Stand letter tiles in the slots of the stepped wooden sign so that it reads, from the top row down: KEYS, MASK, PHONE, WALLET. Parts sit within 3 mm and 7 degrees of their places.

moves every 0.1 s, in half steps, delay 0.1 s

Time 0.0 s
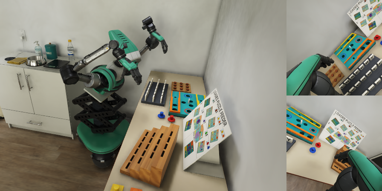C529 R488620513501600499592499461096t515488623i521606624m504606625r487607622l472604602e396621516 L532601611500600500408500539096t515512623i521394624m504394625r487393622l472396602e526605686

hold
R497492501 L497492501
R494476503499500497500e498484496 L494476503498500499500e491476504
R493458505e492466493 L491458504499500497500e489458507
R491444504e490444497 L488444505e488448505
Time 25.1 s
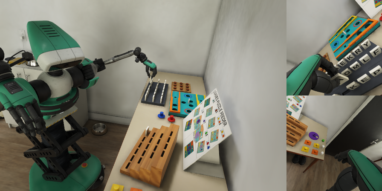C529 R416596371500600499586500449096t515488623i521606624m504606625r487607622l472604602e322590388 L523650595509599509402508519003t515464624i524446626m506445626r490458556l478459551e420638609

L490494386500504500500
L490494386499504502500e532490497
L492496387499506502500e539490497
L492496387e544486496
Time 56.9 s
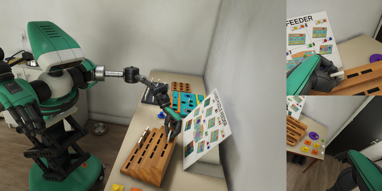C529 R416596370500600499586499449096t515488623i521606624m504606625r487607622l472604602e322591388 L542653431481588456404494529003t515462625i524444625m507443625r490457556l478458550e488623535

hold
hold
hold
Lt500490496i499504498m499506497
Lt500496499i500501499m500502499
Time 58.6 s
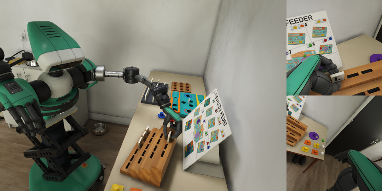C529 R416596370500600499586499449096t515488623i521606624m504606625r487607622l472604602e322591388 L542652431481588456404494529020t515471625i524436626m507436625r490460565l479461558e488622535

L500468500r500500501
L500462500
L497460501
L495458501
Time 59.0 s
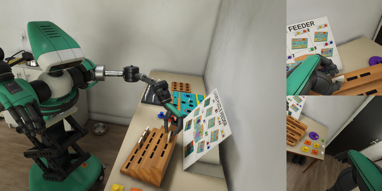C529 R416596370500600499586499449096t515488623i521606624m504606625r487607622l472604602e322591388 L541645431481588456405494529020t515471625i524436626m507436625r490460566l479461559e488620534

L489462503503500499500e497476501
L474476506510500494500
L456490509520502489500
L446504510527502486500
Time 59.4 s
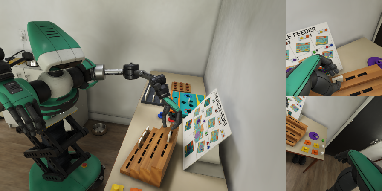C529 R416596370500600499586499449096t515488623i521606624m504606625r487607622l472604602e322591388 L536640432485591462404496529020t515471625i524436626m507436625r490460566l479461559e488615534

L447510508529502487500
L449514508530504485500
L449516508530504485500
L448520509530504485500
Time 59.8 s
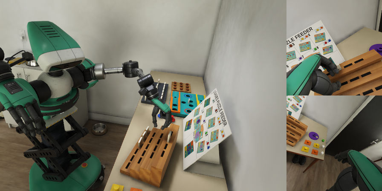C529 R416596370500600499586500449096t515488623i521606624m504606625r487607622l472604602e322591388 L525643435495598483405501531020t515471625i524436626m507436625r490460566l479461559e487612533

L448522509531502486500e494478483
L449524508531502486500
L452524507530504485500
L453528505530504485500
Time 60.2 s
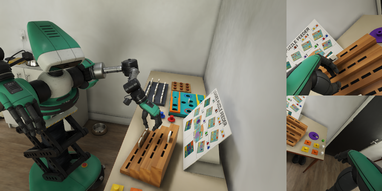C529 R416596370500600499586499449096t515488623i521606624m504606625r487607622l472604602e322591388 L515648437506600504406504533020t515471625i524436626m507436625r490460566l479461559e486608529

L457532507530502485500
L462542506529502487500
L470550504526502487500
L481554501517502491500e496508475
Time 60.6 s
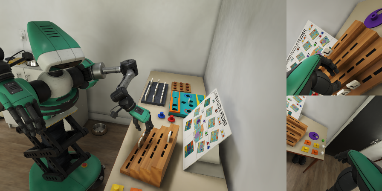C529 R416596370500600499586499449096t515488623i521606624m504606625r487607622l472604602e322591388 L508656439517596524407507536020t515471625i524436626m507436625r490460566l479461559e485608522

L490552501
L496530502502500501500
L499512502
hold
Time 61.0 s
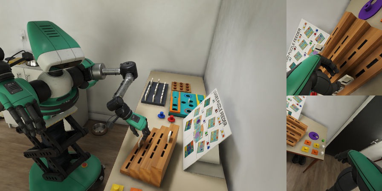C529 R416596370500600499586499449096t515488623i521606624m504606625r487607622l472604602e322590388 L507663440518594527407507537020t515471625i524436626m507436625r490460566l479461559e485610520

hold
L500508500499500502500t500497500i500503500m500503500
L501518503498500503500t500495499i499504499m500502499
L501524503t500497500i500502500m500502500
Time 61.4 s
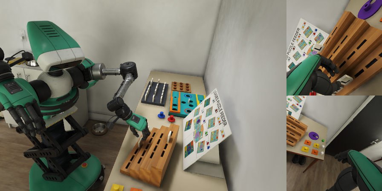C529 R416596370500600499586499449096t515488623i521606624m504606625r487607622l472604602e322590388 L506665440517595527407506537016t515469625i524438626m507438625r490460566l479461559e485611520

L500524500t500496499i499503499m500501500
L498524499t500493498i499504499m499503499r500500498l500500498
L500522500t500496500i500505500m500504500r500501500l501500500
L500516500m500504501r500500501l500500501
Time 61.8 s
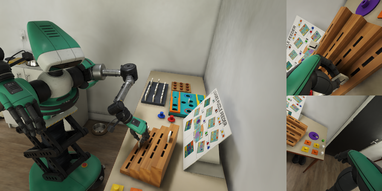C529 R416596370500600499586499449096t515488623i521606624m504606625r487607622l472604602e322590388 L506671440517595527407506537007t515463623i523442625m506440624r490460565l479461558e485614520

L500510500t500504501i501498500m500503501r500500501
Li500497500m500505500
Lt500503500m500506500
Lm500506500
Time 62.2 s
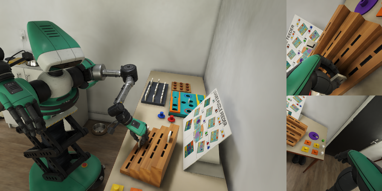C529 R416596370500600499586499449096t515488623i521606624m504606625r487607622l472604602e322590388 L507672439517595527407506537009t515467624i524440625m506445626r490460566l478461560e485614520

Lt500495499i500502499m500501499
Lt501488497i499505499m500501498r500500498l501500498
Lt502483495i499507498m499504497r500500497
Lt501486496m499507496r500500497l501500497
